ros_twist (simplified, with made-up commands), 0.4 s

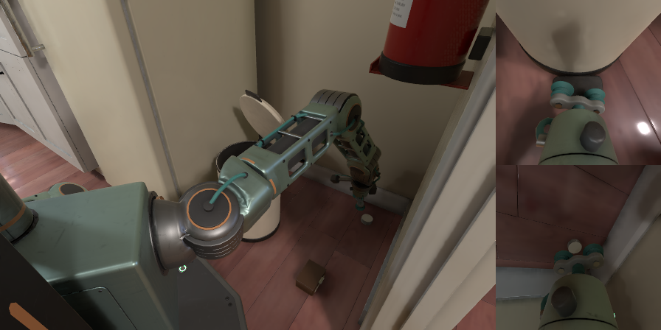R 377 -767 112, 17 -20 -97, 94 -27 22, 40. L 431 -271 14, 20 -69 -70, -98 -20 -8, 40. Camera -238 -254 869, 77 -14 -62, -23 -97 -5

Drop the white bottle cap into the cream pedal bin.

right_twist: {linear: {x: -0.008, y: -0.072, z: -0.043}, angular: {x: 0.07, y: -0.06, z: -0.07}}
right_gripper: {position: 0.040}
left_twist: {linear: {x: 0.000, y: 0.000, z: 0.000}, angular: {x: 0.00, y: 0.00, z: 0.00}}
left_gripper: {position: 0.040}
